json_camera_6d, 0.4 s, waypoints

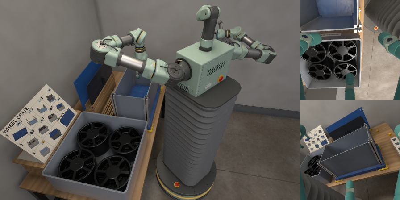R 418 -489 1481, -98 5 18, 19 30 94, 142, tips 0 -82 146, 71 41 146, -71 41 146. L -58 -184 1249, 2 74 67, 97 -18 18, 99, tips 0 58 147, 50 -29 146, -50 -29 147. Base. Camera 1892, -3 -73 -68
{"right": {"position": [0.418, -0.489, 1.481], "rotation": [0.011, -0.953, 0.304, 0.186, 0.301, 0.935], "gripper": 0.142, "thumb": [0.000, -0.082, 0.146], "index": [0.071, 0.041, 0.146], "middle": [-0.071, 0.041, 0.146]}, "left": {"position": [-0.058, -0.184, 1.249], "rotation": [-0.253, -0.648, 0.719, 0.967, -0.183, 0.175], "gripper": 0.099, "thumb": [0.000, 0.058, 0.147], "index": [0.050, -0.029, 0.146], "middle": [-0.050, -0.029, 0.147]}, "base": [0.000, 0.000, 0.000]}

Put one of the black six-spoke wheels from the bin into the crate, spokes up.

{"right": {"position": [0.415, -0.487, 1.474], "rotation": [0.008, -0.953, 0.304, 0.194, 0.300, 0.934], "gripper": 0.142, "thumb": [0.000, -0.083, 0.147], "index": [0.071, 0.041, 0.147], "middle": [-0.071, 0.041, 0.146]}, "left": {"position": [-0.060, -0.180, 1.244], "rotation": [-0.253, -0.651, 0.716, 0.967, -0.185, 0.174], "gripper": 0.100, "thumb": [0.000, 0.058, 0.147], "index": [0.050, -0.029, 0.146], "middle": [-0.051, -0.029, 0.146]}, "base": [-0.010, 0.034, 0.182]}
